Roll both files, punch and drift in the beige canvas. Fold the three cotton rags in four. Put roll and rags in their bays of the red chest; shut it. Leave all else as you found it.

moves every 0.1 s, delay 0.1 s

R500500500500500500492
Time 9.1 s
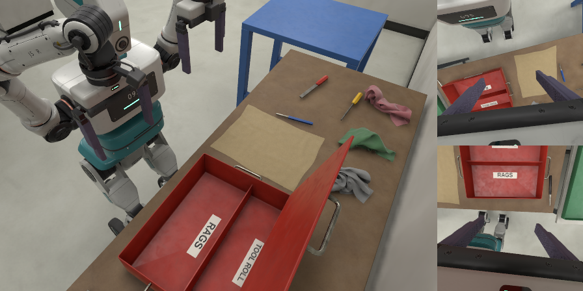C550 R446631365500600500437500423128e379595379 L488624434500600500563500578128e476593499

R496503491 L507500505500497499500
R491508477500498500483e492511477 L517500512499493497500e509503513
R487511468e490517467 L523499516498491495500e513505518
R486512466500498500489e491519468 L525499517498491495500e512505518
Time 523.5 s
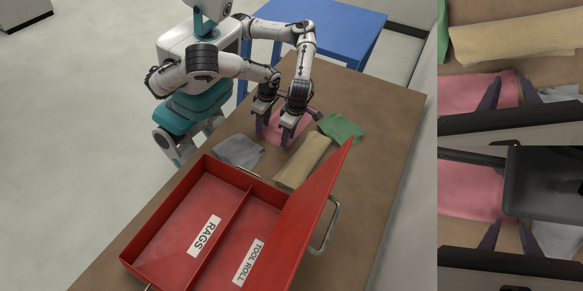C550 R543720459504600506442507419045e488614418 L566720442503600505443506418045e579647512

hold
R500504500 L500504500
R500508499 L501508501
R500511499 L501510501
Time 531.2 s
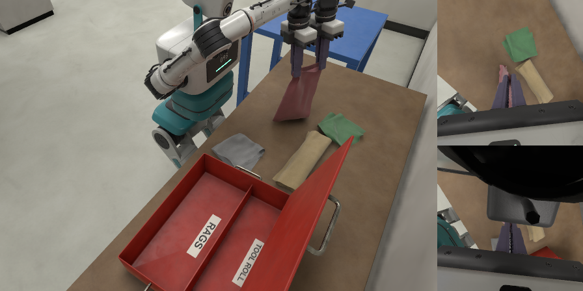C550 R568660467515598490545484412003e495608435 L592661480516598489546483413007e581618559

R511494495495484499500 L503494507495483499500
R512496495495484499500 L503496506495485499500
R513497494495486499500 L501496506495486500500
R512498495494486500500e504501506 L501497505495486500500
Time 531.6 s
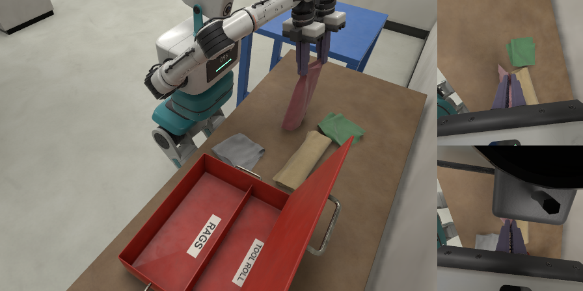C550 R573657465519597486565477428003e497609436 L593658484520597486566476428007e580617564

R510498496494487500500e502500506 L501498504495487500500
R506498498497492499500 L500499502497492500500
L500500501499498500500
hold
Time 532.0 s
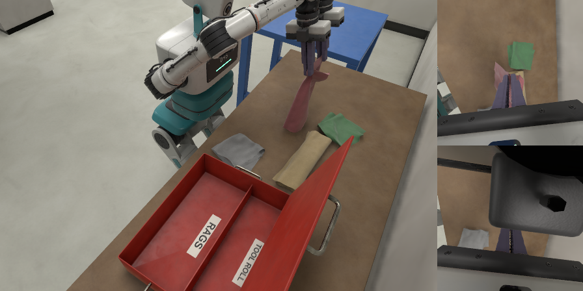C550 R577656463522596483577472442003e499610438 L593657486522596483577472443006e579617568

hold
hold
hold
hold
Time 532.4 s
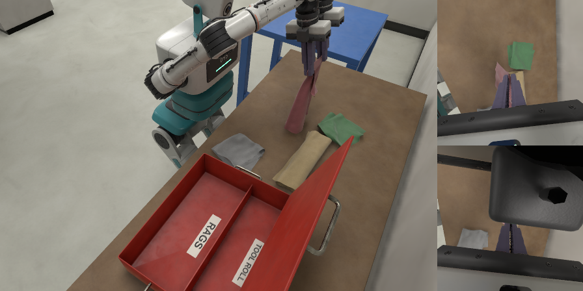C550 R577656463523596483577472442003e499610438 L593657486522596483577472443006e579617568

hold
hold
hold
hold
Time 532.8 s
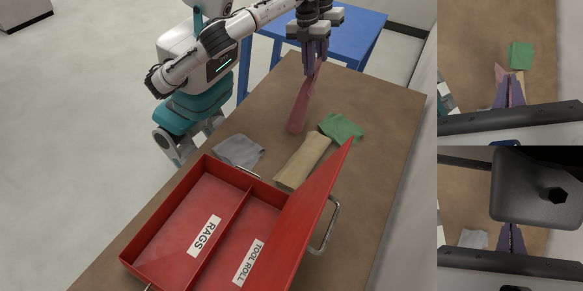C550 R577656463523596483577472442003e499610438 L593657486522596483577472443006e579617568

hold
hold
hold
hold
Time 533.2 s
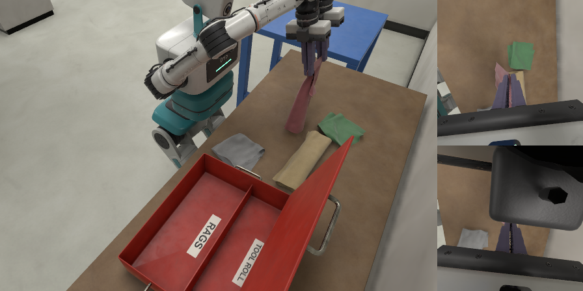C550 R577656463523596483577472442003e499610438 L593657486522596483577472443006e579617568

hold
hold
hold
hold
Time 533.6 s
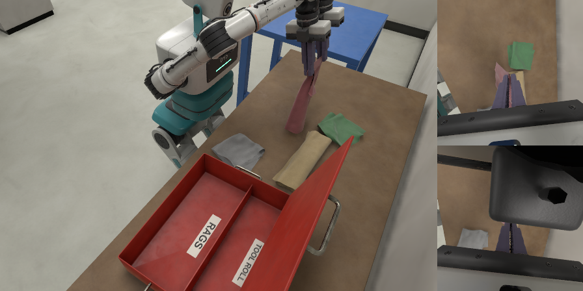C550 R577656463523596483577472442003e499610438 L593657486522596483577472443006e579617568

hold
R506503495498500499500 L506502495499500498500
R511505491497500497500 L512505490498500497500
R512507490498500496500 L512507490497500496500e501501499
R510508491498500496500 L510508492497500496500e501501502
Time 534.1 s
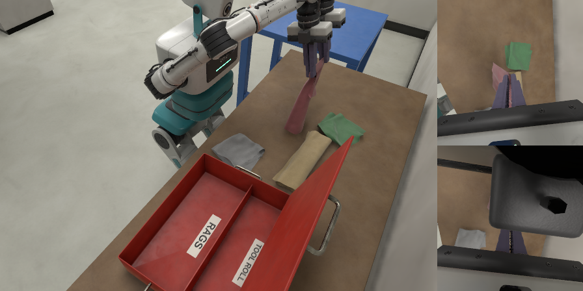C550 R579657461524595481576469443003e499611438 L596658483524595482577469443006e580618567

R504510496 L504509496e502503502
R500512500500500500500 L500513500500500500500e503504502
R498514502 L498514502
R497513503501500501500 L496513503501500501500
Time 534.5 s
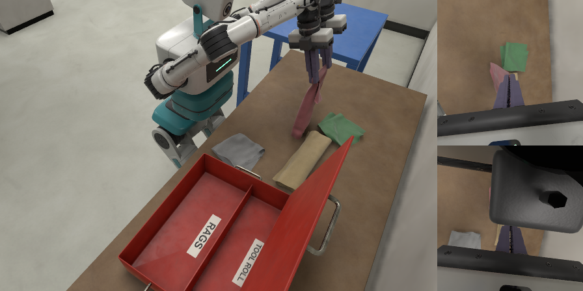C550 R582662459527594480575466443003e499612436 L598662481528594479576466444003e581619568

R494511505501500502500 L494511505501500502500
R492508506502500503500 L493508506502500503500
R489507508502500503500 L490507508502500504500
R487507509502500504500e497498499 L487506509503500504500
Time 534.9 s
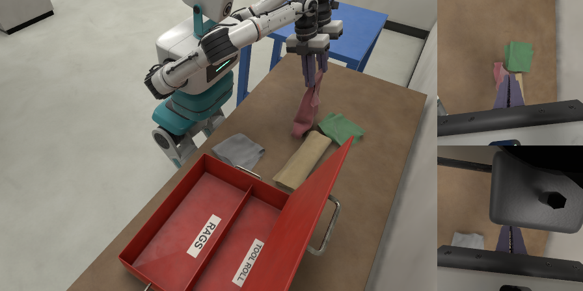C550 R579667461525595481576469443003e500613434 L596667483525595481576469444003e582620569

R486507510502500504500e497498499 L486506510503500503500
R486507511503500503500e497500497 L485507511502500503500
R485508511503500504500e498501496 L485509511503500504500
R484510511503500505500e500502497 L485510511504500505500
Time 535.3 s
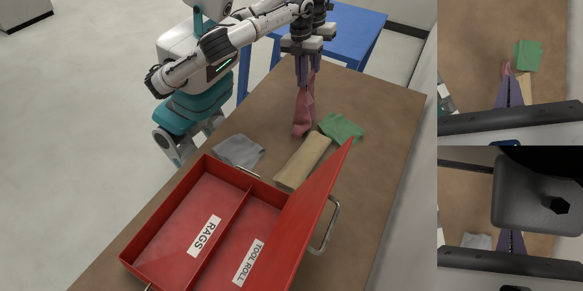C550 R573670466520597485577475442003e499612433 L590670488520597484578474443003e582621571

R484512511504500505500e500502496 L485512512504500505500
R484513512504500505500 L484514512504500505500
R484513512504500505500 L483514512503500505500
R484514512504500506500 L484514512503500505500e500502505
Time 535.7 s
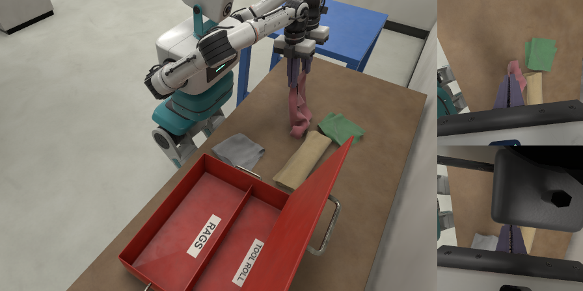C550 R566675471513599490579483440003e498613431 L583676493513599490579483441003e583623573

R485514511504500506500 L485514511504500506500
R485514511504499506500 L485513511504500506500
R486514510504500505500 L486514511505500506500
R486515510504500505500 L486515511505500506500
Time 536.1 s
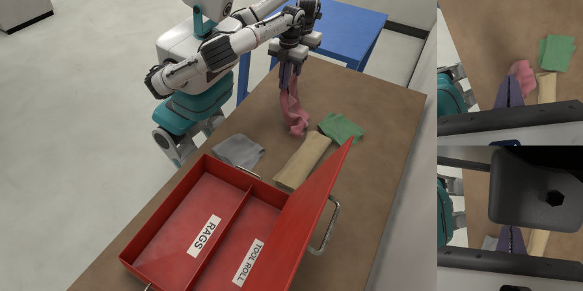C550 R560681475506600495580492440003e500616429 L577681497506600494580492441003e583624575

R485516511504500506500 L486516511504500505500
R485517511504500506500e503506497 L485517511504500506500
R484519512505500507500e504508496 L484519512505500507500
R483520512506500508500e506512494 L484521512506500508500
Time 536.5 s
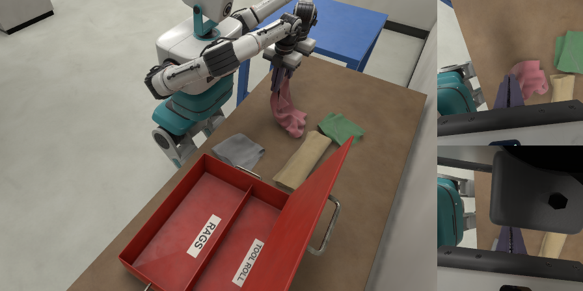C550 R553689481497600502580504440003e501619427 L569689503497600502581504441003e585627575

R483522512506500508500e508515493 L483523513506500508500
R483524513506500508500e508515494 L482524513506500508500
R482525513506500509500e508516494 L482525513506500509500
R482525513506500509500 L483525513506500509500
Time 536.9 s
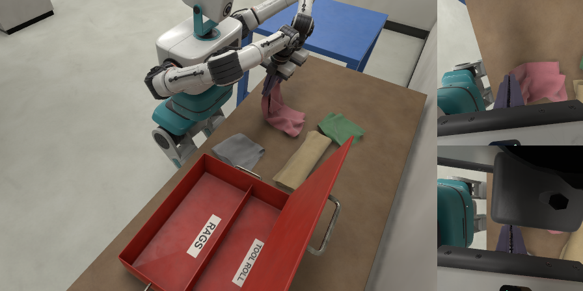C550 R546698486485598511579519441003e504624425 L562699508485598511579519442003e587631575

R482525513506500508500 L483525513506500508500
R483525512506500508500 L483524512506500508500e505510496
R484524511506500507500 L484524511505500507500e504509496
R485523511505500506500 L485523510504500506500
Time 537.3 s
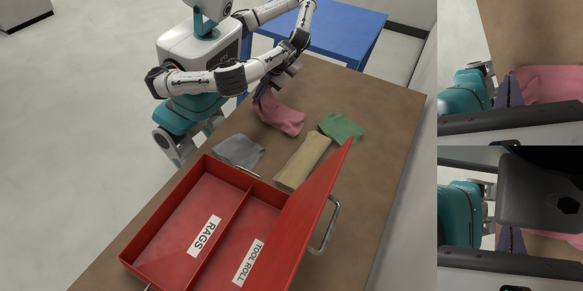C550 R538710492472594519575534443003e508633422 L554710514472594520576534444003e590636573

R487520509504500506500 L487520510504500505500
R489517508504500505500e505512499 L490516508504500505500
R494509504e502505499 L494509504
R498503501 L498503501
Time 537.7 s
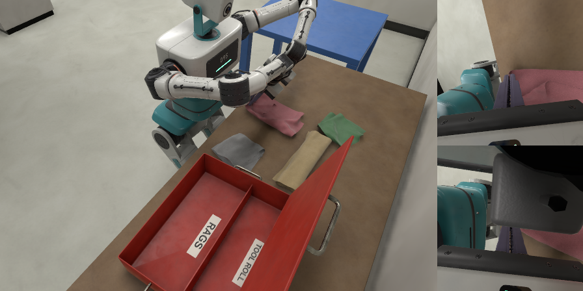C550 R532719496464590526572544446003e511641421 L548719518464590526573544447003e592641571

R500500500500500500500
hold
hold
R500500500500500500505
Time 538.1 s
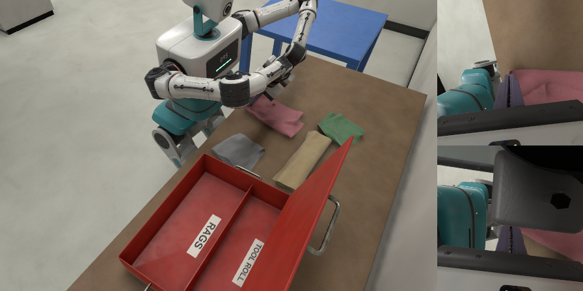C550 R531720496464589526571545446003e511641421 L548720519464590526572544447003e592641571

hold
hold
hold
R500500500500500500508
hold
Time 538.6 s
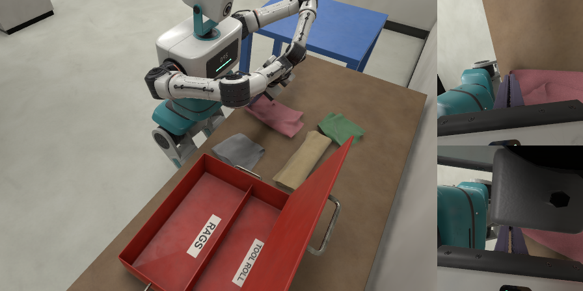C550 R531720496464589526571545446006e511641421 L548720519464590526572544447003e592641571

R500500500500500500507
hold
R500499500 L500500500500500501500
R502494498500499498500 L500500500497499503500
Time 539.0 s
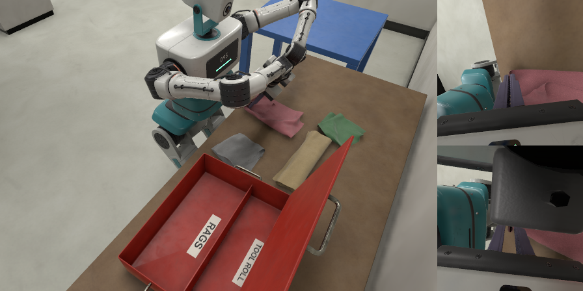C550 R531720496464589526571545446021e511641421 L548720519464590526572544447003e592641571

R503489496499497497500 L500500500494498505500
R504487495499497497500 L500500500493498506500
R504488494499496496506 L500500500493498506500
R505492493500491494500 L500500500491497506500
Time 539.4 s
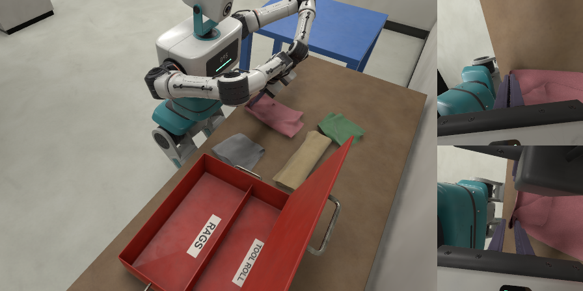C550 R532716495466591524574542448021e510639421 L548720519458589519571545445003e592645578

R504496493500486493509 L500500501489497505500
R504498494500483493500e499496502 L501501501489497504500
R505498494501483492503e498495501 L501501501489497503500
R505499494501483492500 L501500502489497504500
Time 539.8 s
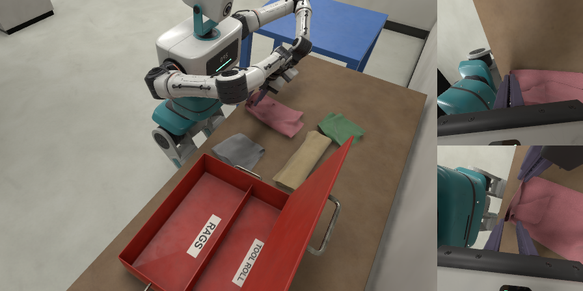C550 R534713492471594519587534464030e509637421 L548720519450587503570542442003e588651591

R505499494500483492503 L501500502488497504500
R505499495500483492500 L500500501488497504500
R505499495501483492503 L500500500489497504500
R505500495501484492500 L500499500489497504500
